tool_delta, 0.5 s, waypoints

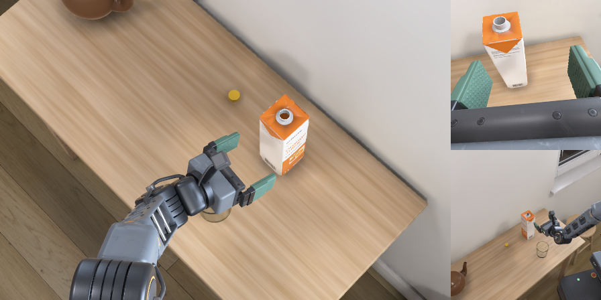R -15 1263 434, 78 30 55, 60 -12 -79, 94. Camera 2253, -4 94 34, 100 5 0

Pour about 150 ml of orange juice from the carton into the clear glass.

R439465549514504510500
